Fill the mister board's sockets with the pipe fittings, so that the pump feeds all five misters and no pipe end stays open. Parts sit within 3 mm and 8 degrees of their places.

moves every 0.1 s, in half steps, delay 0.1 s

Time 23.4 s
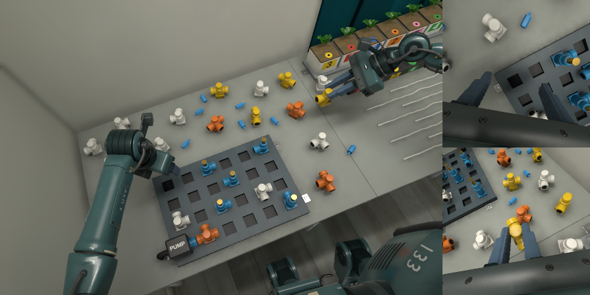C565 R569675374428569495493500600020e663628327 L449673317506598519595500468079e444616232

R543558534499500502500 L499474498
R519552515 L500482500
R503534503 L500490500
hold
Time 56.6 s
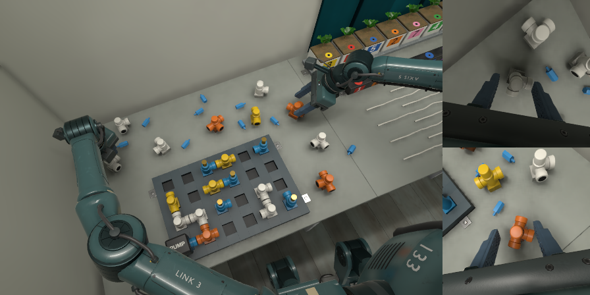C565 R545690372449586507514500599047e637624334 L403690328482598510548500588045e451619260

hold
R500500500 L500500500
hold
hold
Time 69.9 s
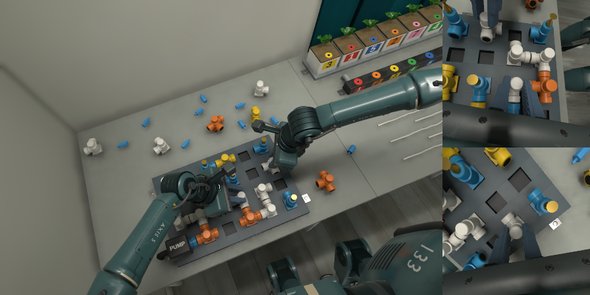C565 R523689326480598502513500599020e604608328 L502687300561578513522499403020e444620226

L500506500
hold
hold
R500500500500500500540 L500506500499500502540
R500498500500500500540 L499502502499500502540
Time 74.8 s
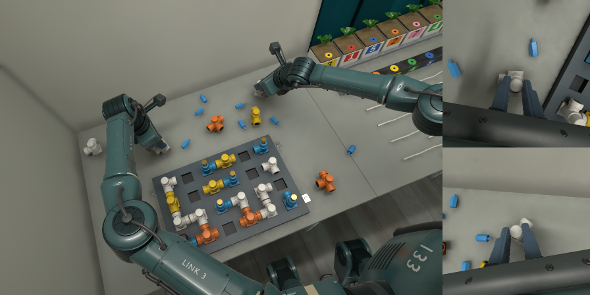C565 R518688394459579546575500567020e599624326 L441688342518598511553500415020e454620266

R497432472502492501500 L509442490502478501500
R493426448500486500500e537426516 L515454483500468500500e482468460
R492432428500484500500e538426514 L516464477500462500500
R489444414500482500500e533432507 L521472475500462500500
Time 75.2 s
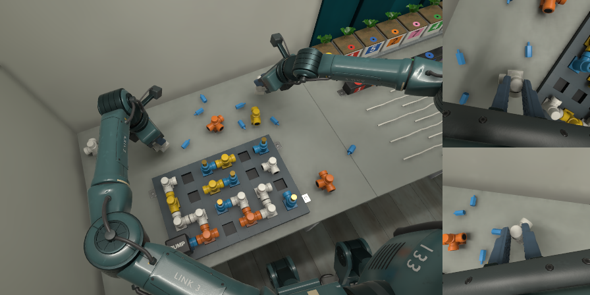C565 R516673384455578543569500572020e606611329 L444678339515598515569500428020e451614258

R488458406500482500500e529442501 L522480471500462500500
R487464401500482500500e521452499 L525482469500462500500
R487474399499482498500e516460496 L525488469500462500500
R487476399498482499500 L525490467500460500500
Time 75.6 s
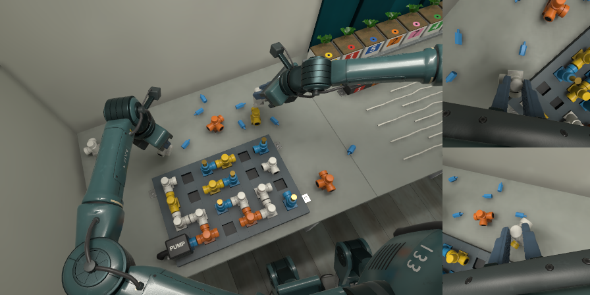C565 R514665364450579537559500580020e611600329 L449674333510598518586501449020e447612249

R487482399500482500500 L525494467500460500500
R488486397500482500500 L525494467500460500500
R488496396500482500500 L525496467501462498500
R488504397500482500500 L525498467501462498500
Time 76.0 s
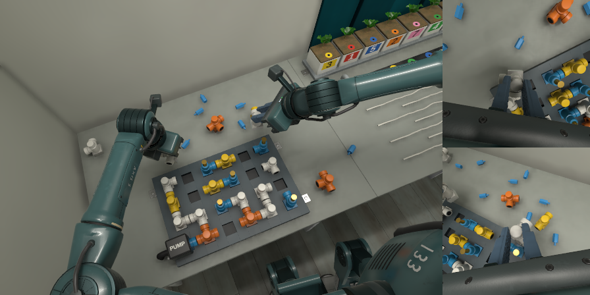C565 R511663340445578530547500588020e612594327 L455673325504598521598500479020e445612240

R487522401498480499500e482492491 L526502465498462499500
R488538410498482499500 L525506467498462499500
R492562430500482500500 L522516471500462500500
R495576449500484500500 L519528474500462500500
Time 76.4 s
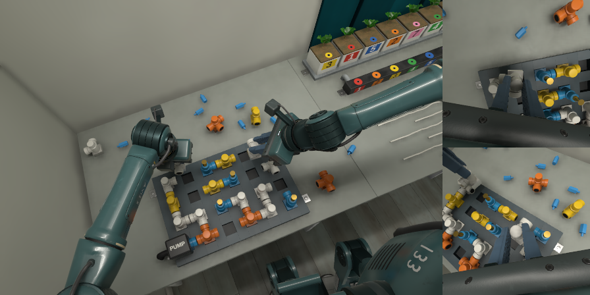C565 R509670325442578523537500593020e607595326 L460674319499598521600500502020e445613235

R497572472500488500500 L513540483500470500500
R499552489 L506542491500480500500
R500528500 L501530496
R500510500
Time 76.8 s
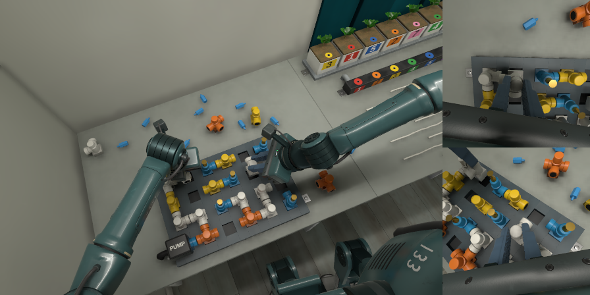C565 R509681321441579520532500595020e605603328 L462682317496598521598500518020e445615234

hold
R500500500
L500500500
R500506500 L501502502501500498500
R501510498499500498500 L503506505499500498500
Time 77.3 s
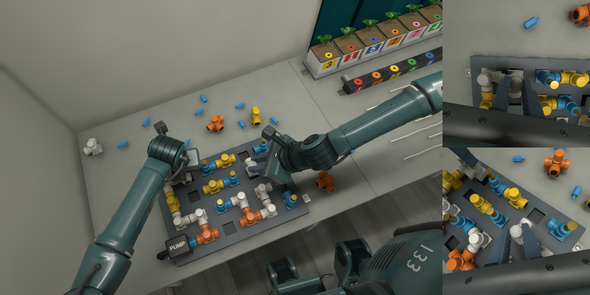C565 R509682321441578520532500595020e605604328 L462682317496598521598500518020e445615234

R501516498e494504498 L501512502
R500520500e492506498 L499516502
R500524500 L500518500
R500524500 L502518501
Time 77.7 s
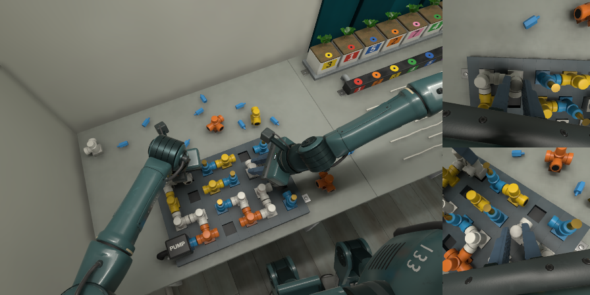C565 R509686321442579520532500595020e604606327 L462685317497598520598499518020e445615236

R500518500 L500520500
R500506500 L500520500
L500514500
hold
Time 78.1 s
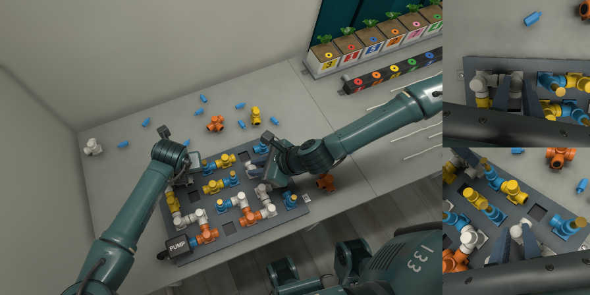C565 R509687321442579520532500595020e604607328 L462688317497598520598499518020e445616236

hold
R500504500501500498540 L500502500500500500540
R500502500501500498540 L500500500500500500540
R500494500500500500540 L500494500500500500540
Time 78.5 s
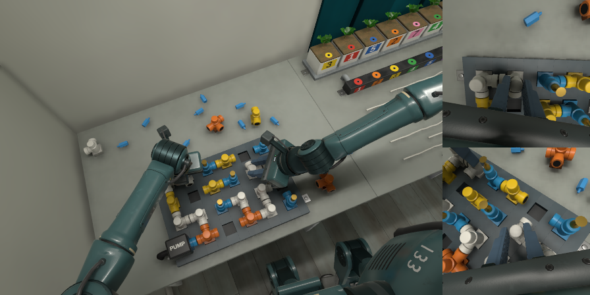C565 R509688321442579520532499595038e603607327 L462688317497598520598499518035e445616236

R500480500500500500540 L498482499500500500540e501486496
R501462504500502500538 L496460501502498501540e500482492
R501446511500506500500 L486440507502494501500e500486492
R503442528500518500500 L457434515506486500500
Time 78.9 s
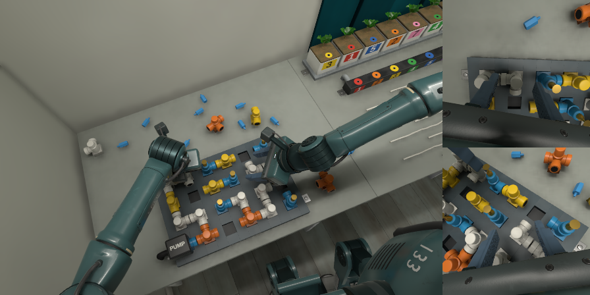C565 R509681322443579521534500594069e605603327 L461681318496598521598500520067e445613235

R504450547500530500500 L423442527512476503500
R507468562500536500500e499482496 L398466533514470504500
R507484568500538500500e495492497 L389488537513468505500
R506498572500538500500e490504497 L387504538513468505500
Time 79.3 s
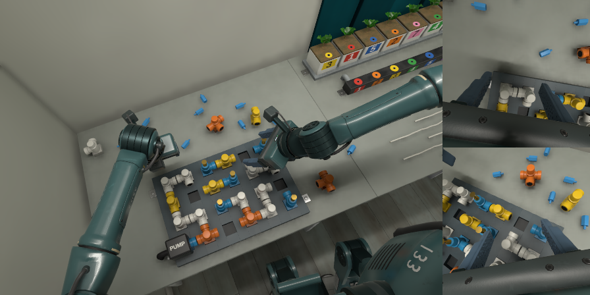C565 R510673333449579534555500584080e605598326 L442673324489595528592499538080e445613235

R506506570500538500500e488510497 L386512540513468507500
R508510570500538500500e486512496 L387514538512468509500
R508512570500538500500 L388514539514468510500
R509514569502538501500 L387514538514468510500
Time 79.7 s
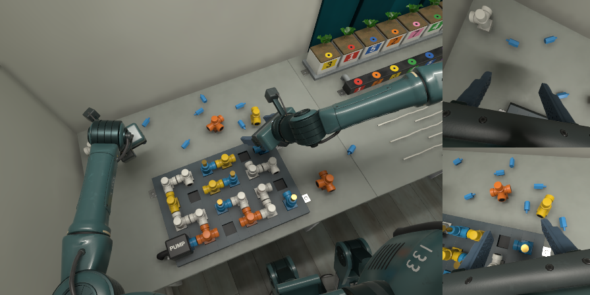C565 R512675350462579548578500563080e602601326 L415675333476591533579499561080e446613242

R509514569502536501500 L387514538512470511500
R509514567499536502500 L389514535510470511500
R509516567499534502500 L394514534510470511500
R508520558500526500500 L414518529508478508500
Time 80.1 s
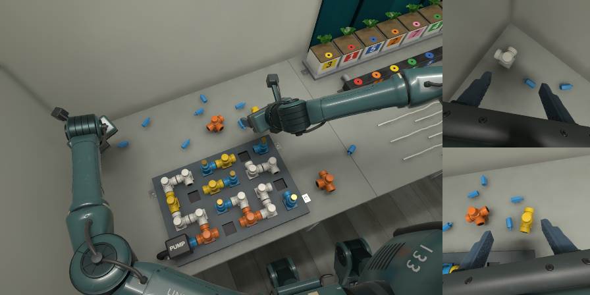C565 R514678362473579555590500544080e598607325 L395678340464587533566500575080e450617257

R505522545500516500500 L441522522505488505500
R504514526502508501500 L468516510
R502504509
hold
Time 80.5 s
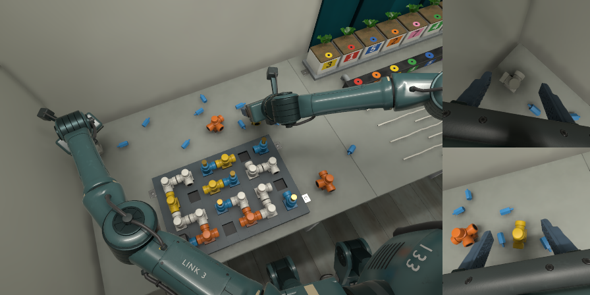C565 R514681368477579558593500537080e595610324 L386680342460586532562499578080e455621267

hold
hold
hold
R498520501500500500460 L499522502500500500460
R497540503500500500460 L501544502500500500460
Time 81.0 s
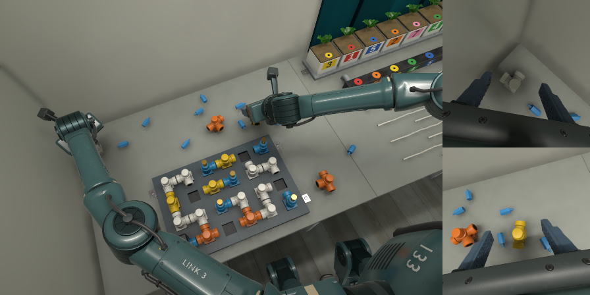C565 R514681368477578558593500537080e595611324 L386680342460586532562500578080e455622267

R498544501498500499460 L501548502500500500460
R498530501500500500460 L500532500500500500460
R498514499500500500460 L501514498500500500460
R501506498500500500468 L502506501500500500466
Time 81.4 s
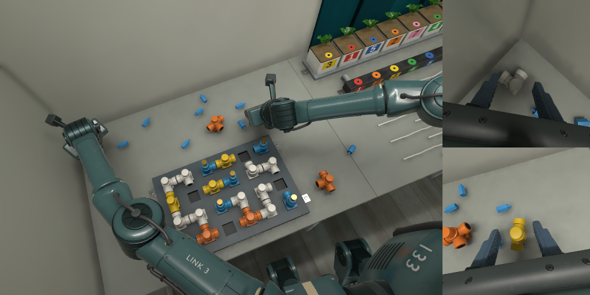C565 R514689369477579557593500537045e594616323 L386689342460586532562500578047e456626269

R500500500
hold
hold
hold
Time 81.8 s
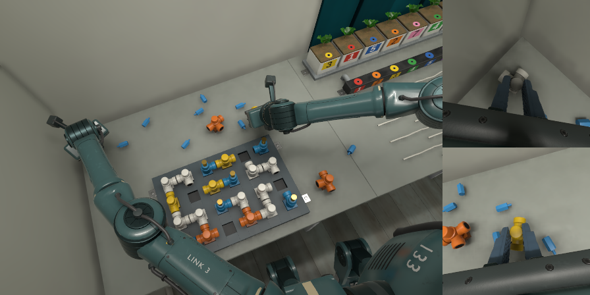C565 R514689369477579557593500537020e594616323 L387689343460586532562500578020e457626269

hold
R500500500500500500497 L500498500500500500497
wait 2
L502500501
hold
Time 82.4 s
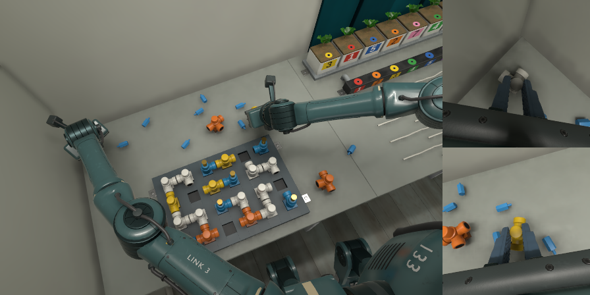C565 R514689369477579557593500537020e594616323 L387689343460586532562500578020e456626269

hold
hold
hold
R499472498500496500500 L500476500
R498444491500492500500e513458505 L504452499500504500500
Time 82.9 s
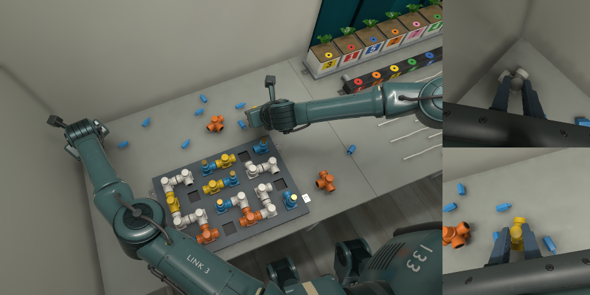C565 R514688368477579557593500537020e594615324 L387687343460586532562500578020e456625268

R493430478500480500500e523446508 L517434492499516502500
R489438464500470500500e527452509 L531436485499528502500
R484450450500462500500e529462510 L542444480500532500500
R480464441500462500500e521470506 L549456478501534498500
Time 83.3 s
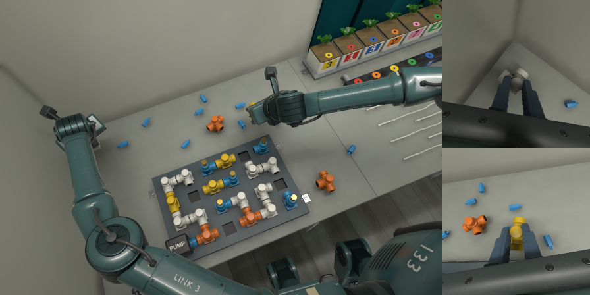C565 R511674360465579550582500558020e600605325 L394674340466586539576500565020e449617255

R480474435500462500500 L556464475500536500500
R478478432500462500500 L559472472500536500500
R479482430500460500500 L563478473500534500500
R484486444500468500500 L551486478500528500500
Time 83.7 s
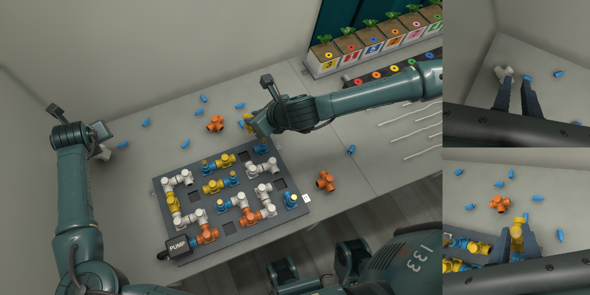C565 R507670348454579541566500576020e603601326 L405668335475585546588501547017e445615240

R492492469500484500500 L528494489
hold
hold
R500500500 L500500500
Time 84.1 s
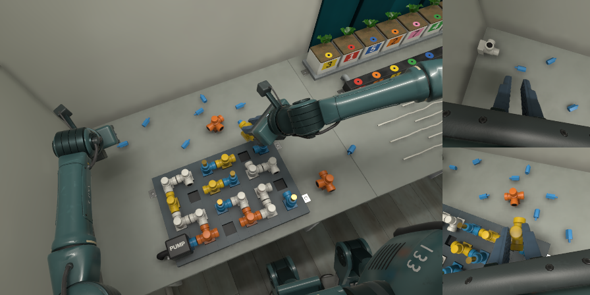C565 R506669344451579537560500580020e604600326 L409668333478585547591501541017e445615237

L500500500500500500540
R499488498500494500500 L513494505500502500540
R498472493500488500500 L531486514498506499540
R494462482500480500500 L550488521496518499540
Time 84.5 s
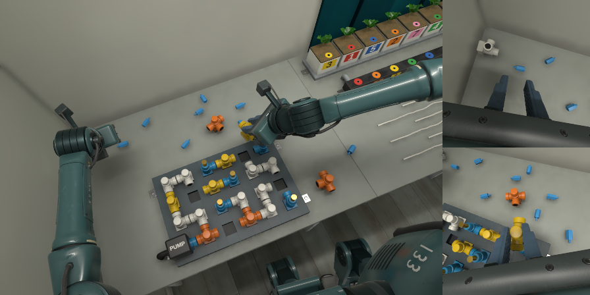C565 R506665343449579534555500583020e605599326 L413666335480586547593501538041e445614237

R491462464500474500500 L558500523494530498540
R488472451500470500500 L562510524492538498534
R484484442500470500500 L560510524492538498500
R483492438500468500500 L558510523492538498500
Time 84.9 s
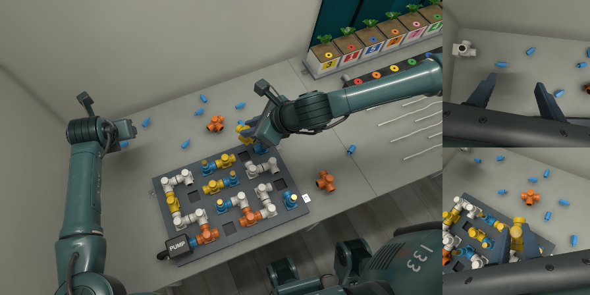C565 R503660332443579523537500593020e607597326 L425667340493588546599501513077e445614241

R484496436500468500500 L556512523492538498500
R485498438500468500500 L557512521492538500500
R484496436500468500500e490504497 L557510521492538500500
R484496436499468502500e488504497 L557512521492540500500
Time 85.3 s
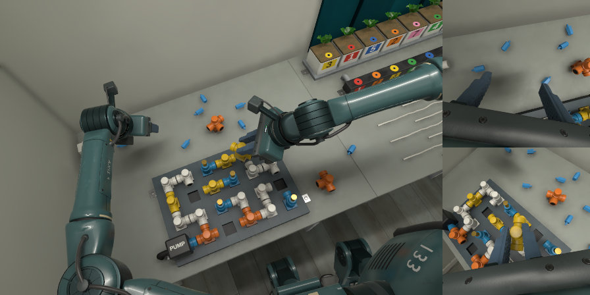C565 R500659319439579509514500599020e605598326 L437669344506591541599500485080e447615247

R484494436499470502500 L557512521492540500500
R486496436500470500500 L557512521493538502500
R486498436500468500500 L557512521493538502500
R486502436500468500500 L555512521493538502500
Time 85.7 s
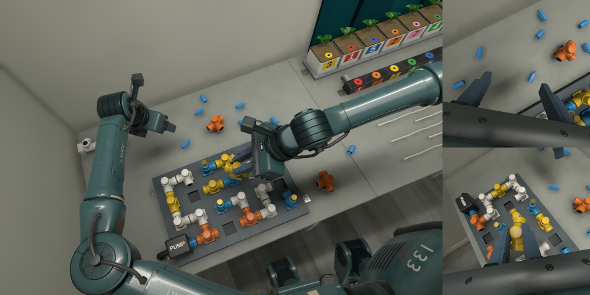C565 R496658306438578495491500600020e602600326 L449672349515593533591500458080e449615256

R488506437500468500500 L555512521493538504500e519498546
R487510439500470500500 L553512520493538504500e521494545
R487516439500470500500 L553510520493538504500
R489522441500468500500 L553512518493538504500
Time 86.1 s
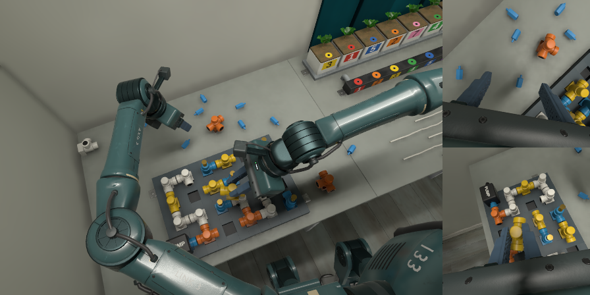C565 R494660294440579483472499596020e598605324 L458674352520595524578500437080e454615265

R489530446498468499500 L553514518495538505500
R491538454498470499500 L553514520497538505500
R494546461500470500500 L553512520496538507500
R496554470499470502500 L553512520494538507500
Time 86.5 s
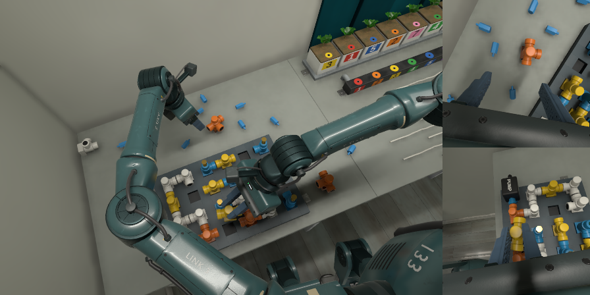C565 R492669283447578468449500586020e593614323 L471677357521597514554500416080e459616274

R497560479499470502500 L553514520496538507500
R501556488500476500500 L548518521497530505500
R500546494502486501500 L543520517499520504500
R501528498 L530516512499510502500
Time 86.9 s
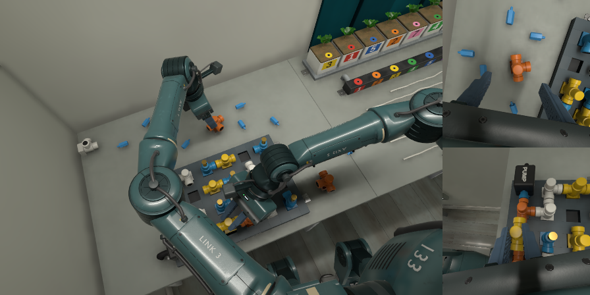C565 R492679281452578461437500578020e590625321 L479680361520598508538500408080e466618282

R500512500
hold
L498500499500500500500
hold
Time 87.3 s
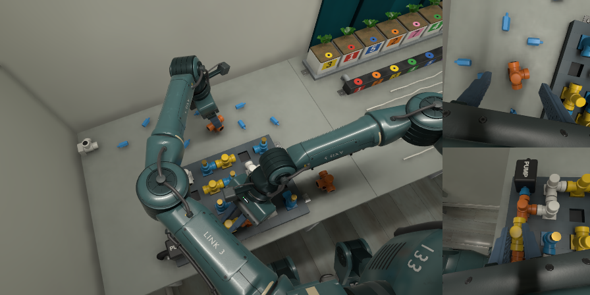C565 R492681281451578461437500578020e590626321 L481681361519598508537500407080e467618283

hold
hold
hold
R499498502
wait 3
R499504502499500498500 L502520501500500500460
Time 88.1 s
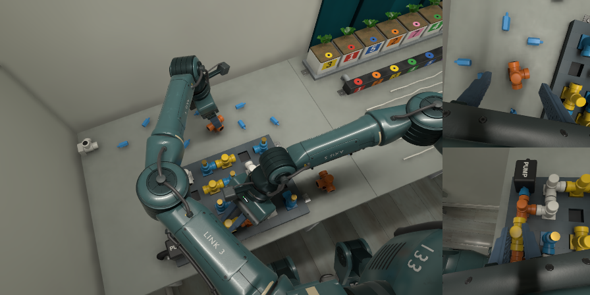C565 R492681281451578461437500578020e590626321 L481681361519598508537500407080e467618283

R499508502 L504540501500500500460
R500512500 L504544501500500500460
R500516500 L502532501500500500460
R500518500 L500516500500500500460
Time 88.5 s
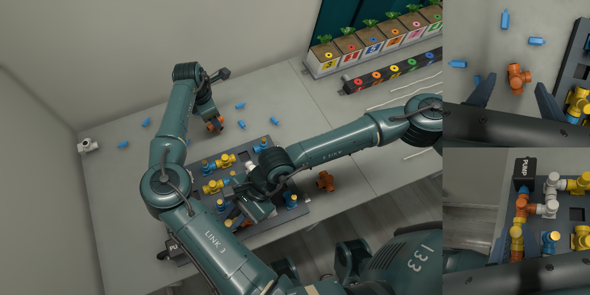C565 R492682281452578461437501578020e590627320 L481688361520598508536500407056e468622284

R500520500 L498506499500500500467
R500520500
R500520500
hold
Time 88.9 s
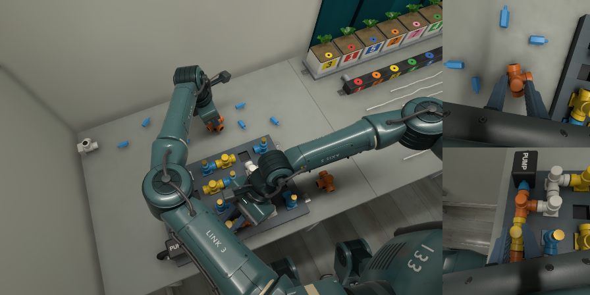C565 R492687281452578460437501578020e590630320 L481690361520598507536500407021e468622284

R499504502 L500500500500500500497
hold
hold
R499500502502500501540 L499488502
R499498502502500501540 L500476500
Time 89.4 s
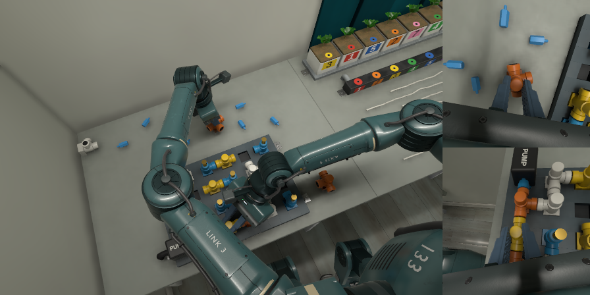C565 R492688281452578460437501578020e590630320 L481690361520598507536500407020e468622284

R499492502500500500540 L502460499500502500500
R502482499501500498540 L506452493500504500500
R504460499501500498540 L514444485500510500500
R510440503502504499533 L519448476500514500500
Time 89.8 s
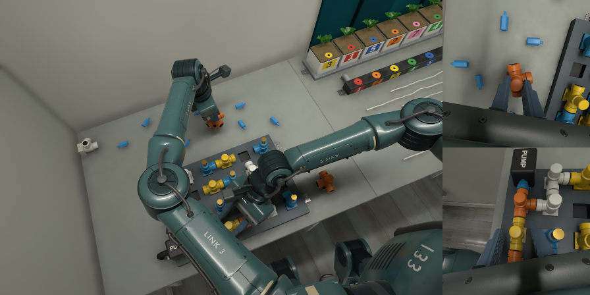C565 R492685281453579461437501578052e590627320 L482681361520598507535500406020e466617282

R533430517506514493500 L525456467500514500500
R560432530509522488500 L531464461500514500500
R586456543510526484500 L536474456500514500500e479478476
R599486549509528482500 L539482454500516500500
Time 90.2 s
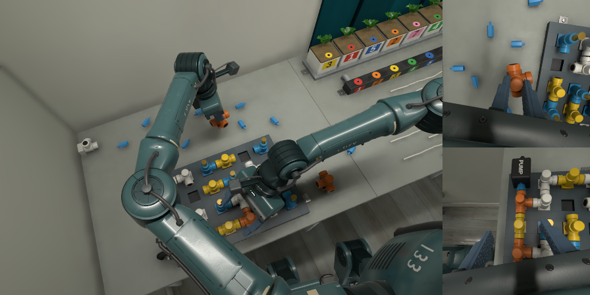C565 R501671286453583470446500584080e599612326 L488672353520598505525500403020e461613277

R606508553509530482500e576444524 L539490452500516500500
R606518553509528482500e572448517 L539494452500514500500
R609524551508528479500e571456512 L539500452498514499500
R609524551506528479500e570468510 L539508452498514499500
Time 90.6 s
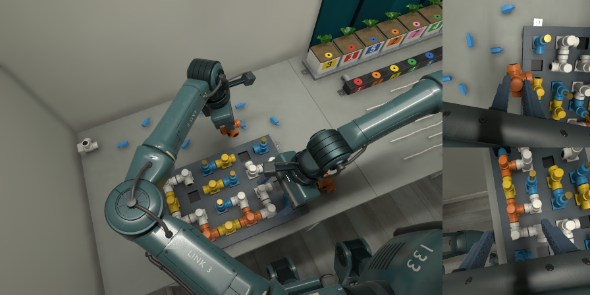C565 R525673298461591487467500595080e614601330 L497670342520598503513500401020e458611271

R608524553506528479500e570476508 L536520456500514500500
R607524551505528481500e569478504 L531530461500514500500
R607524549503528480500e568480499 L522540473498512499500
R601524547501528480500 L512542485498510499500
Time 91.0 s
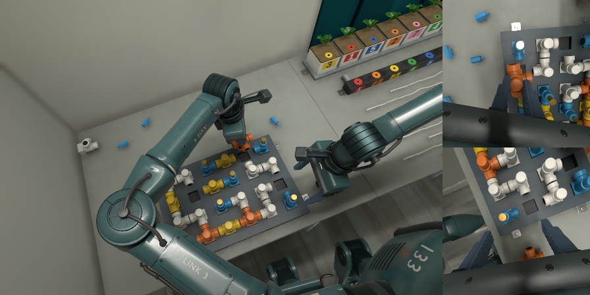C565 R548678308472596497488500599080e629596331 L504676334521598501503500400020e456613269

R581524538502520486500 L506536493
R554522524500510492500 L502524499
R528514511 L500512500
hold
